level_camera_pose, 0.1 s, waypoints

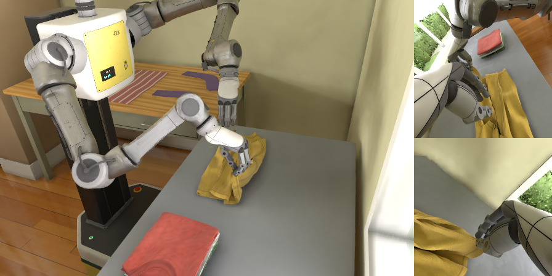R 57 576 759, 10 99 -4, 93 -10 -34, 0, tips 18 46 133, 25 60 135, 6 58 134, -11 55 131. L 33 529 965, 0 100 0, 7 0 100, 18, tips 16 -34 134, 25 -67 135, 6 -68 135, -11 -68 131. Base. Camera 700, -3 53 85, 100 5 0
R514644440510599496593490466000t500500500i500500500m500500500r500500500 L508632491500600500507500600018t500500500i500500500m500500500r500500500 B500500500

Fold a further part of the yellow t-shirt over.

R510647441509600496594491467000t500509497i498492497m500499499r500501500 L511630494500600500501500600021t500501500i500499500m500499500r500499500
